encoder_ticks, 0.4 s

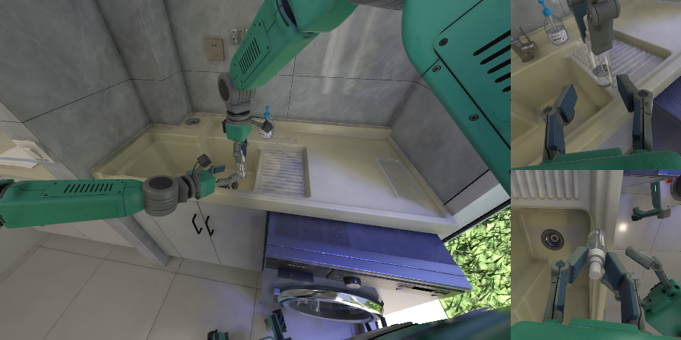R joints 132 -14 16 80 -3 -51 146, 567 -84 1069, 0 0 -100, -84 55 0, 23. L joints 85 29 71 109 -5 27 93, 544 -34 1030, 55 -77 -34, -81 -58 0, 54. Torso joints 411. Base. Camera 126 -19 1420, 71 -18 -68, -25 -97 0
3552,1890,2225,2953,2014,1469,3707,23,3016,2379,2851,3290,1989,2352,3106,54,411,0,0,2048

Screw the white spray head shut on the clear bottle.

3575,1987,2179,3057,1981,1532,3633,0,3009,2438,2846,3352,1970,2360,3098,54,412,0,0,2048
